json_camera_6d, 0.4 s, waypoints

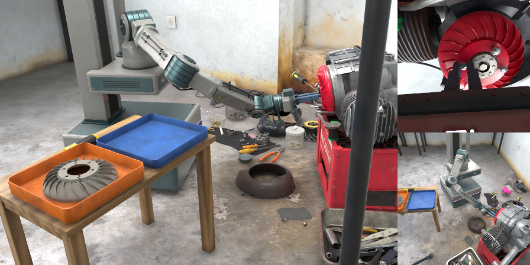R 435 -136 1578, 96 -17 -20, 12 -39 91, 11. Base. Camera 952, -6 -91 -42
{"arm": {"position": [0.435, -0.136, 1.578], "rotation": [0.234, 0.904, 0.357, 0.122, -0.391, 0.912], "gripper": 0.011}, "base": [0.000, 0.000, 0.000]}

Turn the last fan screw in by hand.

{"arm": {"position": [0.436, -0.138, 1.579], "rotation": [0.027, 0.841, -0.541, 0.261, 0.516, 0.816], "gripper": 0.026}, "base": [0.000, 0.000, -0.001]}
